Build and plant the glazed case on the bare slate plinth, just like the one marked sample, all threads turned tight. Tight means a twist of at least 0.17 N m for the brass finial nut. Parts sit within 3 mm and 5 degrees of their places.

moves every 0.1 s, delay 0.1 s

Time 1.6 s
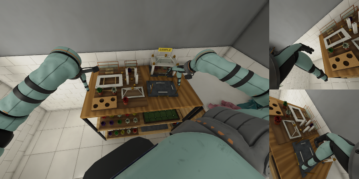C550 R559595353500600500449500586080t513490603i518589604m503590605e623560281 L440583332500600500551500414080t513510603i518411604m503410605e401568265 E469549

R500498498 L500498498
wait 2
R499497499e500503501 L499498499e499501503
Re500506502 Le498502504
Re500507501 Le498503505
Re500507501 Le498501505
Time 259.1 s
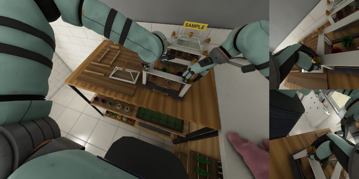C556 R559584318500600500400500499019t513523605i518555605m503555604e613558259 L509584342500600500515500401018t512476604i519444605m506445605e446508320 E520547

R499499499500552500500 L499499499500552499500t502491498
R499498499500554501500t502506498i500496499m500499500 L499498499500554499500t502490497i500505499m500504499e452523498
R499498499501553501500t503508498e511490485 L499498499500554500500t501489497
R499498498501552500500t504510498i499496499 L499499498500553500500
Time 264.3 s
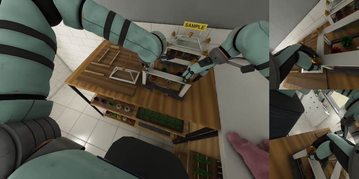C556 R558584318500600501400500493020t513522605i517556606m504554605e613558259 L509584342500600500521499402020t511478605i521446605m505445606e444511321 E520547

Rt500512497i500494498m500498499 Lt503489497i499501499
R499498499500502500500 L499498499501501500500t503489497i499503499
R499499499500519500500t500512497i500493498m500497499 L499498500500518500500t503489497i499504499m500503499
R499499499500540499500e516506479 L499498500500540500500t503489497i499505499e459519505
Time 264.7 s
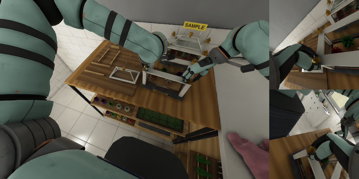C556 R558584318500600500400500498018t512523604i518555605m503553605e612558260 L509584342500600500517500401018t512475604i520445605m505445605e445510321 E520547

R499498499500551500500t502511497 L498498500500552499500t502489497
R499498499501554501500 L499498500500555499500
R499498499501554500500t504511497m500499500 L499499500500555500500
R499498499500554500500e505486495 L499499499500555500500
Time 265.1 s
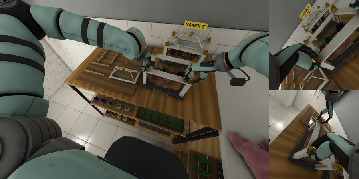C556 R559584318501600500427501569016t510524604i518554605m503552604e620557249 L509584342499600499443499418018t513475604i519444605m505445605e426519322 E520547

R499498499501553501500 L499499499500553499500
R498498499501551501500 L499499500500551498500e491524502
R498498499501551500500t505511497 L499499500500551499500
R498498499500552500500 L499499499500552499500
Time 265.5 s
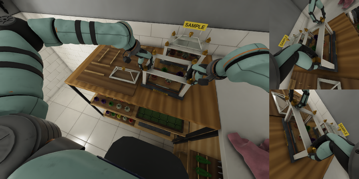C556 R559584318500600500499500600016t509524604i518554605m503553605e620550251 L509584342499600500401499483018t513475604i519444605m505445605e416527320 E520547

R498498499500554500500 L499499499499554499500
R498498500500554499500t506510498m500498499 L500498499499554500500t500490497
R499497500500525498500t503505499i500497499m500499499 L500498498500526500500t500496499i500503499m500502499
R498498499500481498500t500499500i500501500m500499500 L500498498501481500500t500501500i500499500m500499500
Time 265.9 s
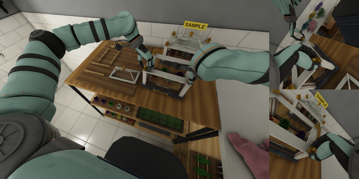C556 R558584318499600500567501574017t509524604i518554605m503553605e610536264 L509584342500600499417501556018t513475604i519444605m505445605e425538325 E520547

R499498498500454499500m500501500 L500498498501454501500
R500498499500446499500t500498500i500502500m500501500 L499498498500447501500t501501500i500498500m500498500
R500499499500446499500t500498500i500502500m500502500e520535469 L499499498500446500500t501501500i500497500m500498500
R500499500500447500500t500498500 L499499499501447499500t501502500m500498500
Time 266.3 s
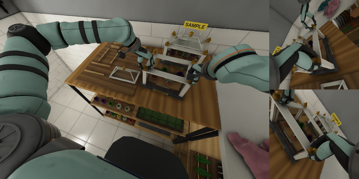C556 R558584318500600499508501600021t509522604i518556605m503555605e617546256 L509584342499600500400499493022t513477605i520443605m505442605e417533322 E520547

R501499500500447500500i500501500 L499499499500448499500t500502500
R501499500500446500500 L500499499500447500500t500502500
R501499501500446501500m500502500 L501498500501445500500
R501499501500446501500t502500500 L501498501502445500500e541478506
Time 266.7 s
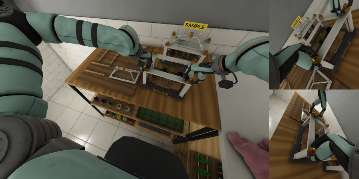C556 R558584318501600500426501567024t510520604i518558605m503557605e621557249 L509584342500600498445498417025t513479605i520441605m505441605e423521322 E520547

R500499500500445501500t503501500i500496500m501496500e482510524 L500498501502445500500t499495500i500505500
R499499499500445500500 L500498500501445501500
R498498499500458500500t502500500i500496500 L499498500502458501500i500505500
R499498500500480500500t501502500i500499500m500501500 L499498500502480501500t500498499i500500499m500501500
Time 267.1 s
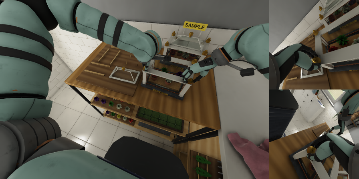C556 R558584318500600501400500503021t512521604i518555605m504554605e615559257 L510584342501600499512499401021t512477605i520445605m505441605e439513322 E520547

R499498499500507500500t501507499i500497499m500500499 L499498499501507501500t501494498i500501499m500503499
R499499499500534499500t501511498i499494498m500499499 L499498499500534501500t502489497i499503499m500504499
R499499499500549499500m500498499 L498499499500549500500t502489497i499504499m500504499
R499498499500554500500t501510497i499493498m500497499e517497476 L498498499501554499500i499504499
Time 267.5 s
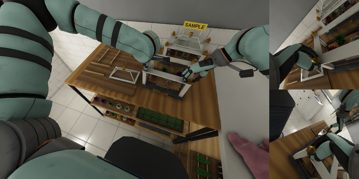C556 R558584319501600500404501527018t512523604i518555605m504553604e615558256 L510584342499600499487499401018t513475604i520445605m505443604e438514322 E520547

R499498499501555501500t503510498 L497498500501555499500i500505499m500503499
R499498499501554501500 L497499500500555499500t499492498m500504499
R498498499501553501500 L498499500500554500500
R498498499501553500500 L499498501500552499500i499505499
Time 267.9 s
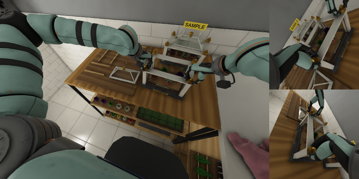C556 R559584318501600499455501589017t511523604i517554605m504552604e622554248 L509584342499600500418499443017t514474604i520445605m505443605e419524321 E520547

R498498499501553500500 L499498501500552499500e498528505
R498498499501553500500 L499499501500554499500
R498498499500554500500 L499499501499555499500
R498498500500555500500t505509497 L499498500499555499500
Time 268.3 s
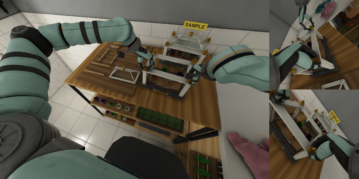C556 R559584318499600500534501594017t510524604i517554605m504553604e617545256 L509584342499600501402499520017t514474604i520446605m505444605e418534322 E520547

R498498500501534499500t503505499i500496499m500499500 L500498500500534499500t499495498i500502499m500502499
R498498500500490498500t501500500i500499500 L501499500500490499500t500499500i500501500m500501500
R498498499499458499500t500499500i500501500m500501500e524540476 L501498499500457500500t500501500i500499500m500499500
R499498498500447500500t500499500i500502500m500501499 L500498499500447501500t500502500i500498500m500498500
